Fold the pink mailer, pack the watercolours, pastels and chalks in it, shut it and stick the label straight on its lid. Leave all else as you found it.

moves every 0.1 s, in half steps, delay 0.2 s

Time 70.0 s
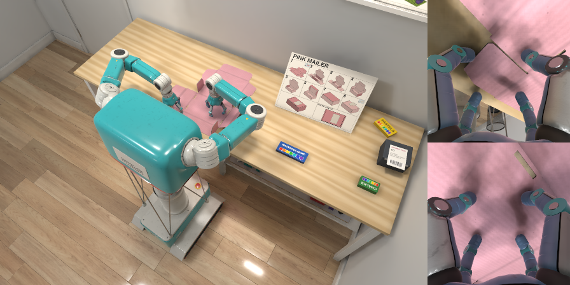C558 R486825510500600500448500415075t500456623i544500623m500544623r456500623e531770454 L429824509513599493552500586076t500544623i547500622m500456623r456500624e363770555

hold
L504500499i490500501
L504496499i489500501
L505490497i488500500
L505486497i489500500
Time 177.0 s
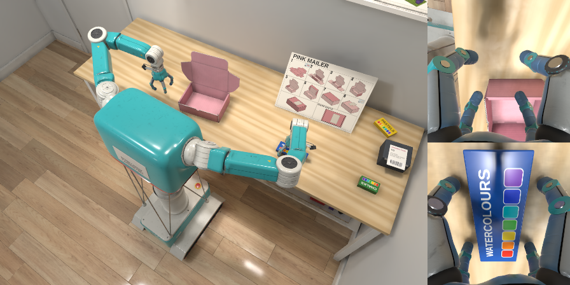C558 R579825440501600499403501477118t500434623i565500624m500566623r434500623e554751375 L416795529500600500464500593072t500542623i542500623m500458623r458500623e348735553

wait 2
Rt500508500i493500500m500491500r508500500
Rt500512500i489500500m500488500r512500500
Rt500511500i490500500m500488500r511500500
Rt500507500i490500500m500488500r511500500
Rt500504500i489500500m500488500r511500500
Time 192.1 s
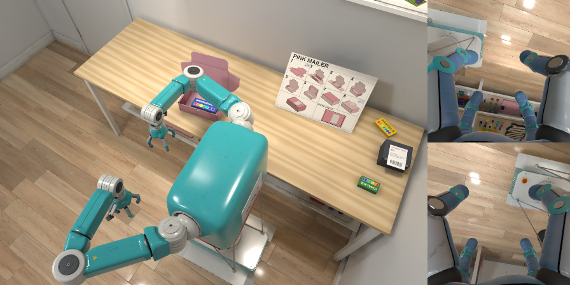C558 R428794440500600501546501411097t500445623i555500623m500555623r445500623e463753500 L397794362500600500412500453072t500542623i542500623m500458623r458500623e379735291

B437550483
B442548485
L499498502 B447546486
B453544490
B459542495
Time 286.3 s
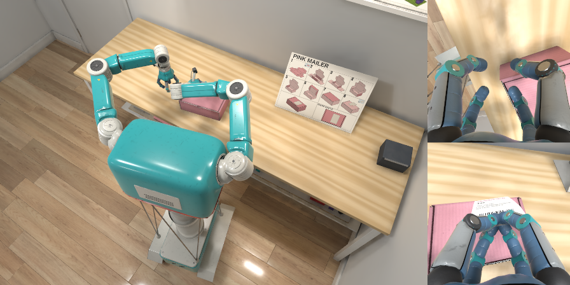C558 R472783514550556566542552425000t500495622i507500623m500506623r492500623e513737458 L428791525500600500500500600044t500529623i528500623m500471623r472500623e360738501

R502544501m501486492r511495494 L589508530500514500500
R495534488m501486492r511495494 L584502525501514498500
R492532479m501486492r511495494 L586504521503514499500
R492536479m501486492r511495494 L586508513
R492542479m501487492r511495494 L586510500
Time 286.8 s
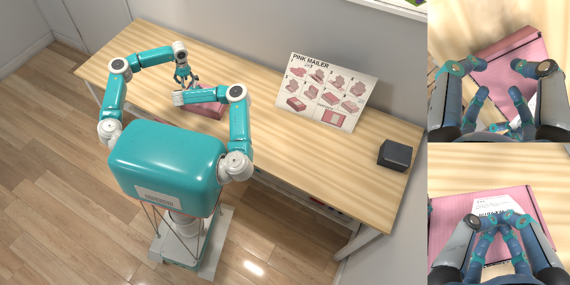C558 R471793514548556567538556426000t500495622i507500623m500506623r492500623e513743460 L450792532500600499512501599044t500529623i528500623m500471623r472500623e380740504

R492540481m501487492r511495494 L583510482500494500500
R492532485m501487492r511495494 L580514467500488500500
R497518491m501487492r511495494 L574522458503486499500
Rm501487492r511495494 L564524457503488499500
R499498497m501487492r511495494 L539514470
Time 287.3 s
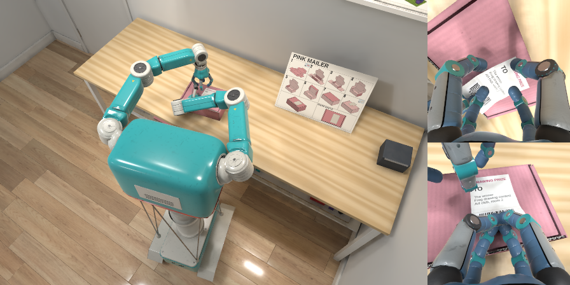C558 R470804509549556567538556426000t500495622i507500623m500506623r492500623e511750460 L473797529500600499509501600044t500529623i528500623m500471623r472500623e405743500

R497496497m501487492r511495494
Rm501487492r511495494 L498498499
Rm501487492r511495494
Rm501487492r511495494
Rm501487492r511495494
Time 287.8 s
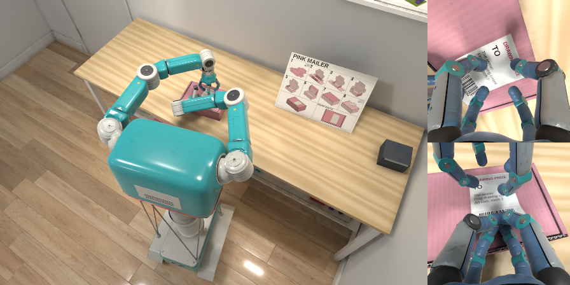C558 R470804509549556567538556426000t500495622i507500623m500507623r492500623e511750460 L479800525500600500505500600044t500529623i528500623m500471623r472500623e412745497

R500498500500498500500m501487492r511495494 L499504497
R501498498500496500500m501487492r511495494 L499514497
Rm501487492r511495494 L499524497
Rm501487492r511495494 L501526498
Rm501487492r511495494 L499526497
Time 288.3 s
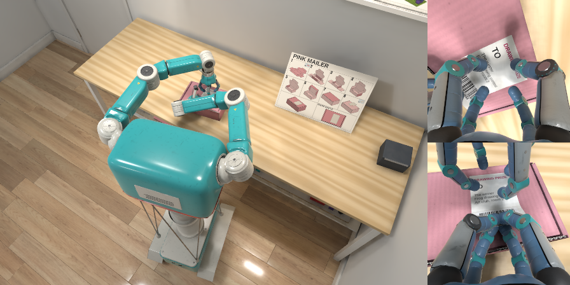C558 R470804509547556568539556427000t500495622i507500623m500507623r492500623e512750460 L479802525500600500505500600044t500529623i528500623m500471623r472500623e412746498

Rm501487492r511495494 L499526497
Rm501487492r511495494 L499522497
Rm501487492r511495493
Rm501487492r511495493 L499518497m500500501
Rm501487492r511494493 Lr499500501
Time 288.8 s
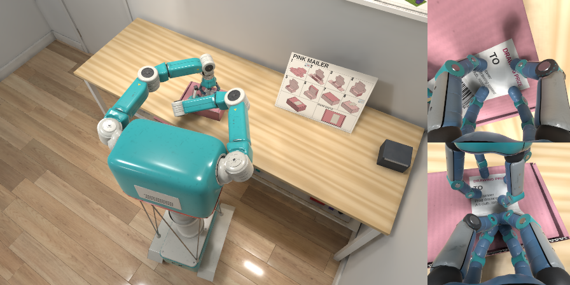C558 R470804509547556568539556426000t500495622i507500623m500507623r492500623e512750460 L479807524501600500505500600044t500529623i528500623m500471622r472500622e412749498

Rm501487492r511494493
Rt500507495i492500495m501493496r506497497
Rt500499500i499500500m500500501r500500501 Lt500500501r499500502
Rt500499500i501500500m500502500r498500500
Rt500498500i502500500m500503500r497500500 Li501500501m500500502
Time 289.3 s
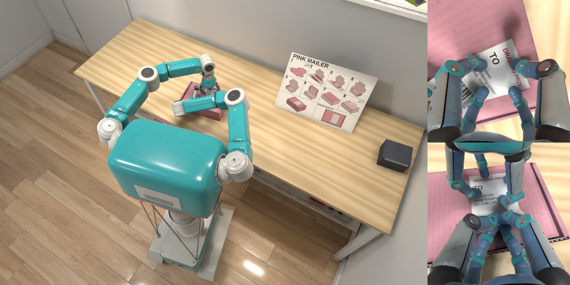C558 R470805509547556568539556426000t500494622i507500623m500507623r492500623e512750460 L479807524501600500505500600044t500529623i528500623m500471622r472500622e412749498

Rt500497499i503500499m500504499r497500499 Lr498500502
Rt500494500i505500499m500507499r494500499
Rm500508500r494500500
Rt500496501i504500500m500508500r495500500
Rm500507500r499500500
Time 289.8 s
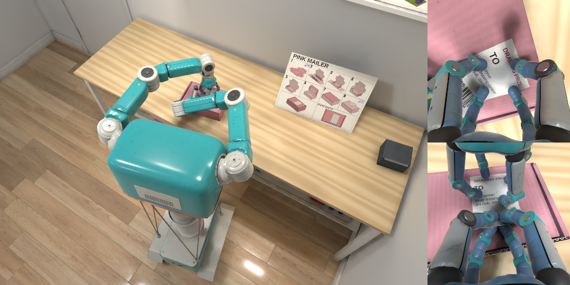C558 R470804509547556568539556427009t500488622i512500623m500510623r487500622e512750460 L479806524501600500505500600044t500528623i528500623m500472623r472500623e411749498

Rm500507500r501500500 Lr497500501
Rm500506501 Li501500500
hold
R500494494m500505502
R497490489r502500500
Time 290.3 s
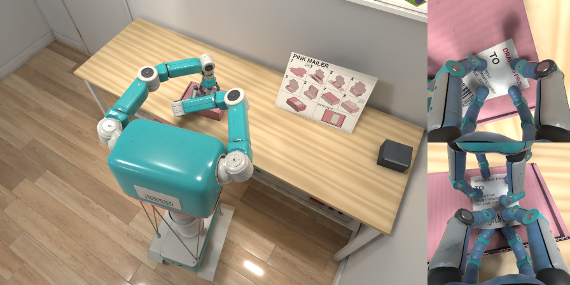C558 R469804509547556568539556427016t500486623i515500623m500515622r484500623e512750460 L479806524501600500505500600044t500528623i528500623m500472623r472500623e412749498

R495488482m500504502e494486500 Lr496500501
R489488475m500499501e487476500 Lt500500499i500500499
R482486465m500496500r508500497e484468499 Li499500500m500499501
R475482454r510500495e473462498
R482468446499496504500r511500494e480444496 Lr496500502
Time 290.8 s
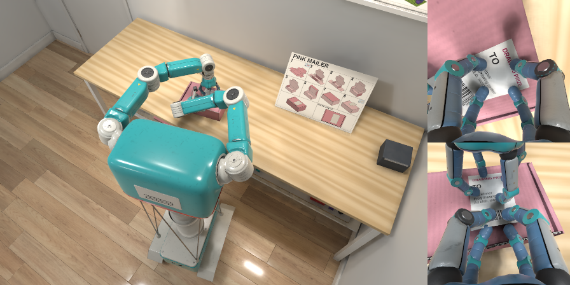C558 R469803506548556568538556426019t500486623i515500623m500518624r478500627e511748460 L479807524501600500506500600044t500528623i529500623m500471623r472500623e411749498

R494448439498496506500r512500493e499420489 Lt500501501
R520442437497496510500r515500492e526408483 Lm500505501r496500502
R559456447496498511500r503500499e567430481 Li501500501m500507501
R581472457493498515500r497500502e597458478 Lm500507501
R587476458493496515500r495500503 Lm500507501
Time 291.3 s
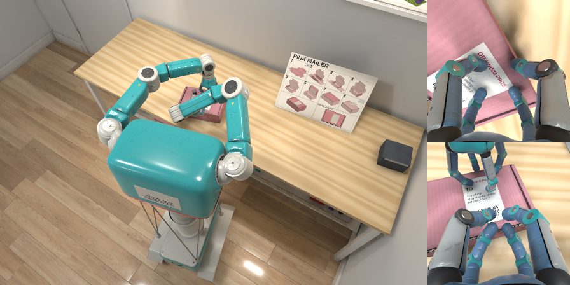C558 R470794492544558568538557427016t500486623i515500623m500515623r490500620e510731458 L480806524501600499505501600049t500529623i528500623m500467623r471500623e412749497

R587476458495496515500
R587474458495498515500 Lt500498499i502500500m500506500r497500501
R585476458493498515500
R584476460494496513500 Lt500499500
R565480468497496510500 Lm500505500r497500500
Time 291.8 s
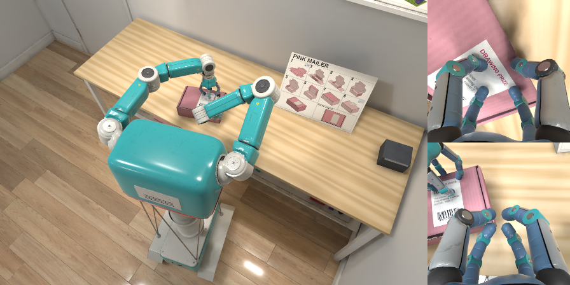C558 R494788480533567566532558425016t500486623i515500623m500515623r486500623e539722449 L480806524501600499505501600045t500529623i528500623m500471624r471500624e412749498

R532490485498500506500
Lm500505500
Lr499500500
Lr502500500
Lr503500500
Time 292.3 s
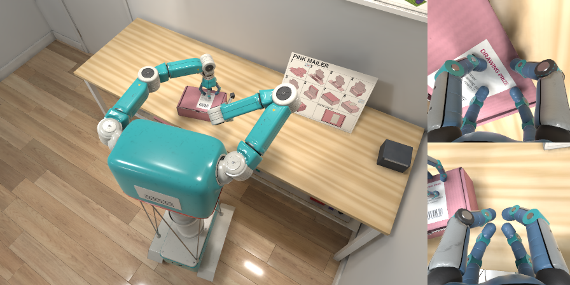C558 R504785475528571565530558424016t500486623i515500623m500515623r486500623e557720436 L480807524501600499505501600044t500528623i528500623m500471623r469500624e412749498

hold
R501498504
R500498506
Li501500501
Lr502500499
hold
Lt500497500i499500501m500506500
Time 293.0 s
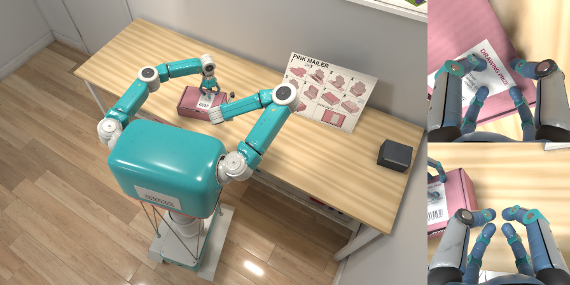C558 R504785475528571565530558424016t500486623i515500623m500515623r486500623e556720436 L480807524501600499505500600044t500528623i528500623m500472623r470500624e412749497

L497502503t500489500i490500501m500512500r501500500
L497482503t500488500i488500500
L494478498502506501500t500487500i487500500m500507500r501500500
L494482487500512500500t500491499i488500498m500504498r505500499
L482490463501522498500t500486492i479500488m500522488r524500490
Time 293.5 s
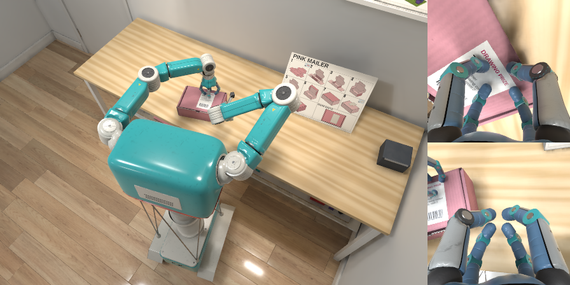C558 R504785476528571565530558424016t500486623i515500623m500515623r486500623e556720436 L479805524500600500506500600024t500518623i520500624m500481623r471500623e411748498

L469494438501532498500t500496500i495500500m500505500r506500500
L473502447500524500500t500500502i500500503r508500502
L489512475500510500500i503500504m500497504r504500504
L500520494t500499499i498500499m500501500r507500500
L500522500t500488493i482500489m500518490r515500491
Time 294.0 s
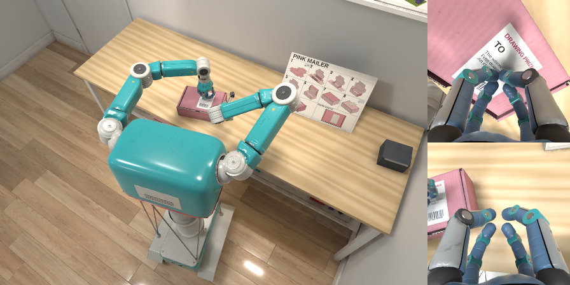C558 R504785476528571565530558424016t500486623i515500623m500515623r486500623e556720436 L474804515500600500524500597007t500509622i509500622m500489622r482500622e403746501

L498512499t500501500i501500500m500502500r504500500
L499504497t500496498i493500496m500506497r507500497
Lt500493496i487500493m500510494r511500494
Li487500493
Rt500497500i502500500m500502500r498500500 Lt500494497i489500494m500509495r509500495
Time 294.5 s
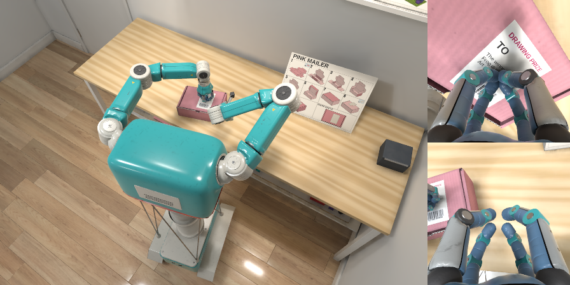C558 R504785476528571565530558424016t500486623i515500623m500515623r486500623e556720436 L474807514501600501525499597001t500507621i507500621m500493621r492500621e402748501

Rt500489500i511500500m500510500r489500500 L499504496502500501500t500502500i498500498m500500499r500500499
Rt500481500i519500500m500519500r481500500 L498506493507500498500t500523504i520500503m500479504r479500504
Rt500476500i525500500m500525500r475500500 L499508491t500535503i537500503m500462503r462500503
Rt500475500i526500500m500526500r474500500 L498508493t500539502i541500502m500459502r460500502
L496510492499500502500t500534499i539500499m500462499r463500499
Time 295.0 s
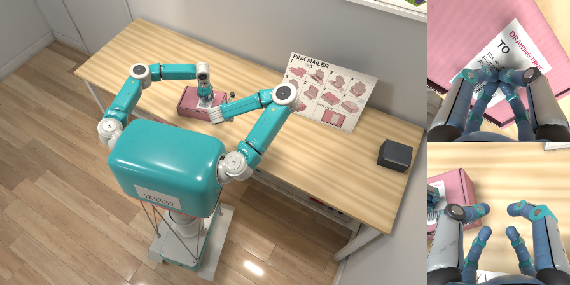C558 R504785476528571565530558424042t500471623i527500623m500527624r473500623e556720436 L474807513502600504526496597015t500515622i513500622m500486621r485500622e402748501

L494512492t500520498i533500497m500468497r471500497
L495512490t500505500i526500496m500473497r488500498
L497508489t500497500i506500499m500479497
L497474491502500501500t500495501i493500502m500489499r501500501
L494434492t500492501i488500503m500510503r508500502
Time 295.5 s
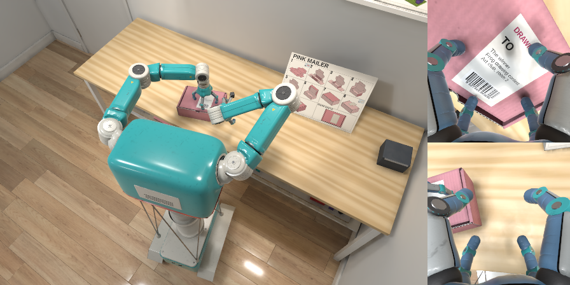C558 R504785476528571565530558424084t500451623i549500623m500548624r452500623e556720436 L474808512502600504525496597099t500555622i561500620m500443621r444500621e401748502

L475416505500498500500t500487500i479500502m500528503r521500501
L446430512497494501500t500480497i469500497m500541498r533500496
L424450522497492501500t500505500i501500500m500503501r499500500
L414462525497492501500t500511501i510500500m500490501
L411468524497492501500t500506501i509500501m500491501r490500502
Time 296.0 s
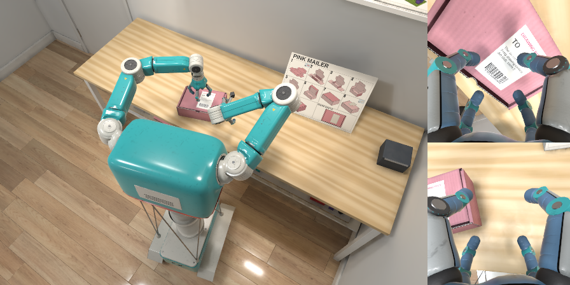C558 R504785476528571565530558424084t500451623i549500623m500548624r451500623e556720436 L466793513501600503523497597057t500536622i534500622m500466622r467500621e395740503

L411470524498492499500t500504500i507500500m500493500r493500500
L410472526497492501500i504500500
L410472526497490501500
L410470526497490501500
L412470525497492501500
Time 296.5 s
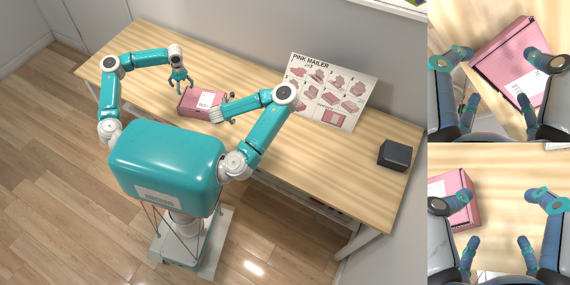C558 R504785476528571565530558424084t500451623i549500623m500548624r451500623e556720436 L442785521500600501515499599084t500548623i548500623m500452623r452500623e373736503

L441480515
L475490505
R501498498
hold
L500496500500498500500
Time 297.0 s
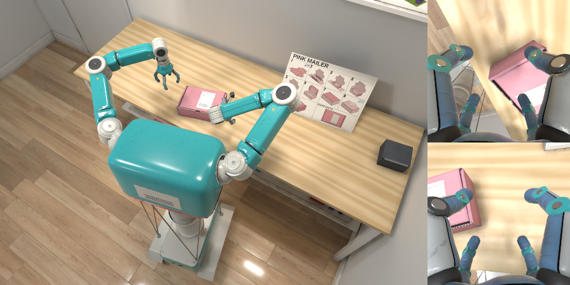C558 R504785476528571565530558424084t500451623i549500623m500548624r451500623e556720436 L427781525500600500511500599085t500549623i549500623m500451623r451500623e358734500

hold
L501498498
R499496496
hold
R499494496
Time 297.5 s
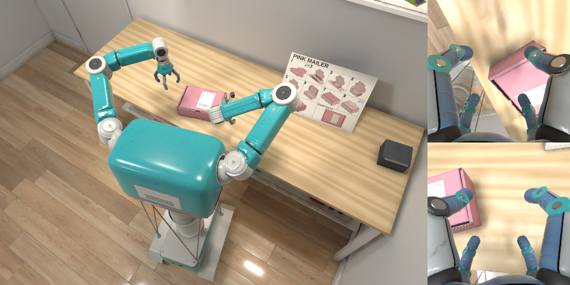C558 R504785476528571565530558424084t500451623i549500623m500548624r451500623e556720436 L427781525500600500510500600085t500549623i549500623m500451623r451500623e358734500

hold
hold
hold
hold
hold
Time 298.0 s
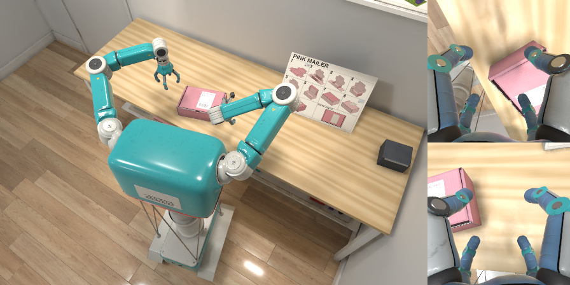C558 R504785475528571565530558424084t500451623i549500623m500548624r451500623e556720436 L427781525500600500510500600085t500549623i549500623m500451623r451500623e358734500

hold
hold
hold
hold
hold
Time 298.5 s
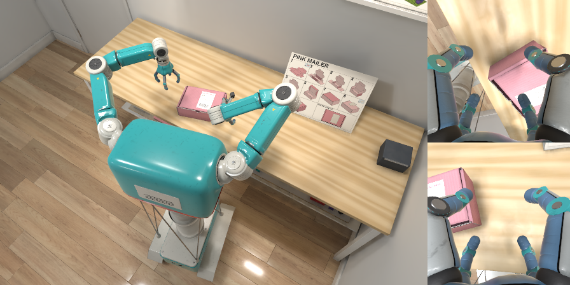C558 R504785475528571565530558424084t500451623i549500623m500548624r451500623e556720436 L427781525500600500510500600085t500549623i549500623m500451623r451500623e358734500

hold
hold
hold
hold
hold
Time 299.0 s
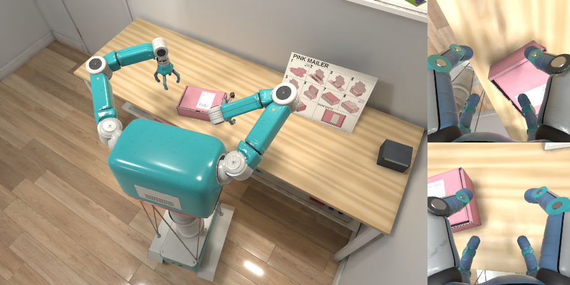C558 R504785475528571565530558424084t500451623i549500623m500548624r451500623e556720436 L427781525500600500510500600085t500549623i549500623m500451623r451500623e358734500

done
